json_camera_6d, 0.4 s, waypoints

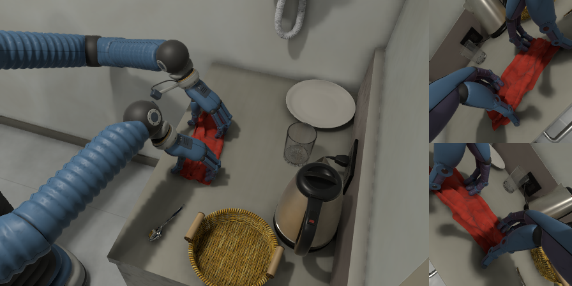R -65 74 1027, -2 64 77, 100 3 0, 78, tips 15 -4 142, 23 90 143, 6 89 142, -11 88 138. L -32 -46 1126, -2 63 78, -89 -37 28, 79, tips 15 5 142, 23 -89 142, 6 -89 142, -11 -88 137. Camera 1613, -1 -64 -77
{"right": {"position": [-0.065, 0.074, 1.027], "rotation": [0.024, -0.768, 0.640, 1.000, 0.029, -0.003], "gripper": 0.078, "thumb": [0.015, -0.004, 0.142], "index": [0.023, 0.090, 0.143], "middle": [0.006, 0.089, 0.142], "ring": [-0.011, 0.088, 0.138]}, "left": {"position": [-0.032, -0.046, 1.126], "rotation": [-0.462, 0.686, -0.562, -0.887, -0.368, 0.280], "gripper": 0.079, "thumb": [0.015, 0.005, 0.142], "index": [0.023, -0.089, 0.142], "middle": [0.006, -0.089, 0.142], "ring": [-0.011, -0.088, 0.137]}}

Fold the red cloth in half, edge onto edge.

{"right": {"position": [-0.071, 0.075, 1.028], "rotation": [0.024, -0.768, 0.640, 1.000, 0.030, -0.002], "gripper": 0.074, "thumb": [0.015, -0.004, 0.142], "index": [0.023, 0.086, 0.142], "middle": [0.006, 0.086, 0.143], "ring": [-0.011, 0.087, 0.138]}, "left": {"position": [-0.037, -0.047, 1.130], "rotation": [-0.459, 0.687, -0.564, -0.888, -0.365, 0.279], "gripper": 0.075, "thumb": [0.015, 0.005, 0.141], "index": [0.024, -0.086, 0.143], "middle": [0.006, -0.087, 0.143], "ring": [-0.011, -0.087, 0.137]}}
